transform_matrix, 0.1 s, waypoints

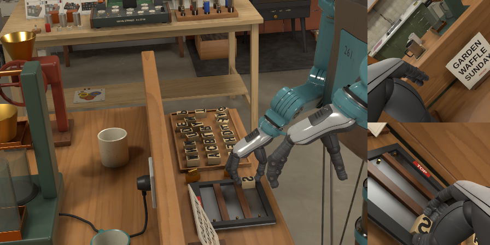R 352 -104 34, 0 0 -100, 98 -18 0, 33, tips 15 22 124, 21 70 125, 4 70 125. L 416 341 312, 0 0 -100, -97 26 0, 96, tips 15 12 123, 21 -106 124, 4 -106 125. Base. Camera 834 1123 853, -23 -87 -44, -96 28 -5
right matrix: 0.177 0.984 0.004 0.352 0.984 -0.177 0.002 -0.104 0.003 0.003 -1.000 0.034; gripper: 0.033; thumb: 0.015 0.022 0.124; index: 0.021 0.070 0.125; middle: 0.004 0.070 0.125
left matrix: -0.258 -0.966 0.003 0.416 -0.966 0.258 0.001 0.341 -0.002 -0.003 -1.000 0.312; gripper: 0.096; thumb: 0.015 0.012 0.123; index: 0.021 -0.106 0.124; middle: 0.004 -0.106 0.125
base: 0.000 0.000 0.000

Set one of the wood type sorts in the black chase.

right matrix: 0.178 0.984 0.007 0.352 0.984 -0.178 0.002 -0.104 0.003 0.006 -1.000 0.034; gripper: 0.038; thumb: 0.015 0.020 0.124; index: 0.021 0.072 0.125; middle: 0.004 0.072 0.125
